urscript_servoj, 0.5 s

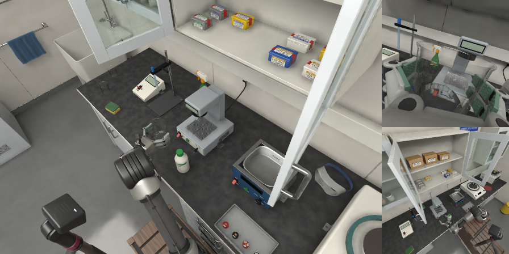R joints -80 37 117 -108 78 -23, 574 510 227, 98 19 -7, 19 -98 -2, 106. Camera 231 -255 1219, 37 52 -77, 73 -67 -10
servoj([-1.3985, 0.6537, 2.0496, -1.8772, 1.3535, -0.3993])
rq_move(13)

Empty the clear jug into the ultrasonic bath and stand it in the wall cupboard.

servoj([-1.2955, 0.4689, 2.1346, -1.8424, 1.3294, -0.5100])
rq_move(41)
